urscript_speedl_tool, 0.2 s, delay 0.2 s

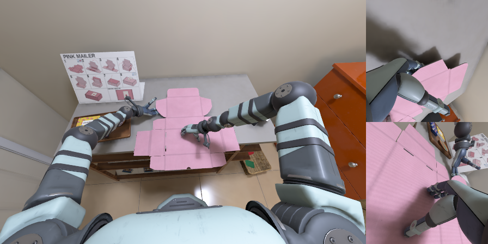R 43 679 353, -3 100 -1, -92 -2 40, 81, tips 13 -11 103, 18 89 104, 4 90 106, -11 90 102. L -156 625 553, 79 -13 60, -9 -99 -11, 81, tips 13 11 103, 18 -90 104, 4 -90 105, -11 -90 102. Base. Head -4 56. Camera 1493, 0 83 56, 100 0 0

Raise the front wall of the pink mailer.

speedl(in_tool([0.001, -0.003, 0.000, 0.00, 0.00, 0.00]), a=5) # right
rq_move(0) # right
set_thumb([0.000, 0.000, 0.000]) # right
set_index([0.000, 0.000, 0.000]) # right
set_middle([0.000, 0.000, 0.000]) # right
set_ring([0.000, 0.000, 0.000]) # right
speedl(in_tool([-0.037, 0.103, 0.003, 0.00, -0.43, 0.55]), a=5) # left
rq_move(0) # left
set_thumb([0.000, 0.000, 0.000]) # left
set_index([0.000, 0.000, 0.000]) # left
set_middle([0.000, 0.000, 0.000]) # left
set_ring([0.000, 0.000, 0.000]) # left
set_base([0.000, 0.000, 0.00])
set_head([0.00, 0.00])
